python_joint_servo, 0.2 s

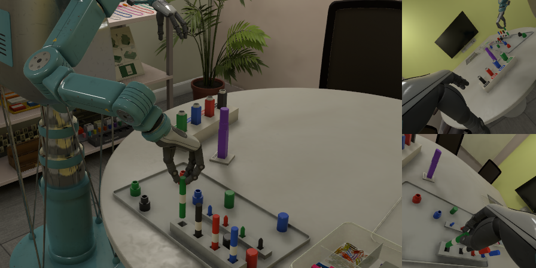R joints -50 13 88 88 87 -73 -58, -59 -649 151, 0 0 -100, 90 -43 0, 7, tips 16 36 125, 22 58 125, 4 57 125. L joints 61 24 -60 88 90 -60 -41, 479 -11 234, 1 -26 -97, -4 97 -26, 96, tips 15 12 123, 21 -106 124, 4 -106 125. Torso joints 353. Base. Camera -721 -1360 747, 64 63 -45, 71 -70 2
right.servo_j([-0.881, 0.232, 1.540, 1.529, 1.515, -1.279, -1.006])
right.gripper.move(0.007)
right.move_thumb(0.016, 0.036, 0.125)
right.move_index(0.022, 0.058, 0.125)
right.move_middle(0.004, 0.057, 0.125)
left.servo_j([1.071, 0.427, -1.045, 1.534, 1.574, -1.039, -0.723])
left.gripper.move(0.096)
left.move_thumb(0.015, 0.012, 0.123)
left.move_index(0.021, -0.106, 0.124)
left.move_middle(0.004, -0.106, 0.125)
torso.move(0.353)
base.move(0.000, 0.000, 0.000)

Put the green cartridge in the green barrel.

right.servo_j([-0.875, 0.195, 1.576, 1.719, 1.538, -1.404, -0.988])
right.gripper.move(0.000)
right.move_thumb(0.016, 0.044, 0.122)
right.move_index(0.021, 0.054, 0.124)
right.move_middle(0.004, 0.054, 0.125)
left.servo_j([1.073, 0.427, -1.045, 1.535, 1.575, -1.040, -0.722])
torso.move(0.352)
